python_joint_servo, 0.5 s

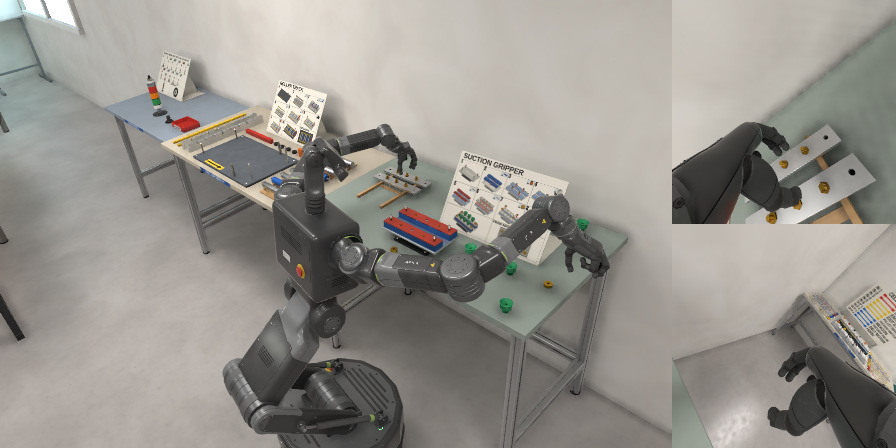R joints 132 68 -111 70 68 -84 52, 523 -608 1072, 0 0 -100, 60 -80 0, 46, tips 15 16 124, 23 77 125, 6 78 126, -10 40 66, -22 39 60. L joints 100 47 -90 64 74 -61 31, 677 382 936, -1 0 -100, -99 -17 1, 54, tips 15 -12 125, 24 -81 126, 7 -81 126, -10 -40 66, -22 -39 59. Torso joints 226. Base. Camera -577 -1288 2066, 39 74 -55, 85 -52 -11
right.servo_j([2.310, 1.182, -1.935, 1.229, 1.195, -1.469, 0.904])
right.gripper.move(0.046)
right.move_thumb(0.015, 0.016, 0.124)
right.move_index(0.023, 0.077, 0.125)
right.move_middle(0.006, 0.078, 0.126)
right.move_ring(-0.010, 0.040, 0.066)
right.move_little(-0.022, 0.039, 0.060)
left.servo_j([1.740, 0.822, -1.579, 1.118, 1.284, -1.064, 0.543])
left.gripper.move(0.054)
left.move_thumb(0.015, -0.012, 0.125)
left.move_index(0.024, -0.081, 0.126)
left.move_middle(0.007, -0.081, 0.126)
left.move_ring(-0.010, -0.040, 0.066)
left.move_little(-0.022, -0.039, 0.059)
torso.move(0.226)
base.move(0.000, 0.000, 0.000)

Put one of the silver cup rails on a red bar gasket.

right.servo_j([2.311, 1.184, -1.935, 1.231, 1.195, -1.470, 0.904])
right.move_ring(-0.010, 0.040, 0.065)
right.move_little(-0.021, 0.039, 0.060)
left.servo_j([1.679, 0.737, -1.545, 0.836, 1.360, -0.976, 0.331])
left.move_index(0.024, -0.082, 0.126)
left.move_ring(-0.010, -0.040, 0.065)
left.move_little(-0.021, -0.039, 0.059)
